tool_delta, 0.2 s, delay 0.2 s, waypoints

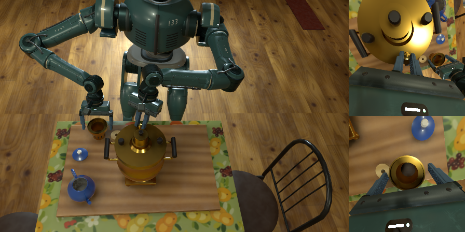R -236 1076 756, 1 95 -31, -100 0 -4, 106. L -42 888 644, -16 95 -26, -90 -3 43, 17. Base. Camera 1152, 7 79 61, 100 -9 0

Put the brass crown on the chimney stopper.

R500500500500500499449 L500501499501500500521 B500500500
